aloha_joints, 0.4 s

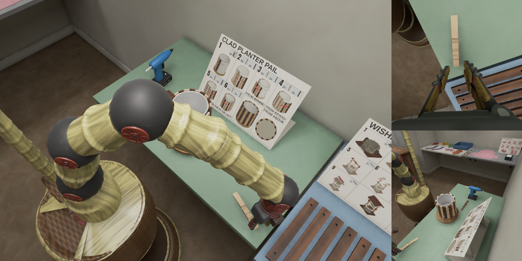R joints 54 17 23 97 1 43 55, 356 -444 60, 0 2 -100, 95 -33 -1, 40. Torso joints 124. Base. Camera 23 -472 1001, 40 38 -83, 69 -72 0
[0.941, 0.288, 0.408, 1.698, 0.009, 0.758, 0.955, 0.30, 0.124, 0.000, 0.000, 0.000]

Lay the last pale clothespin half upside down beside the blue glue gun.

[0.937, 0.293, 0.413, 1.701, -0.001, 0.738, 0.961, 0.30, 0.124, 0.000, 0.000, 0.000]
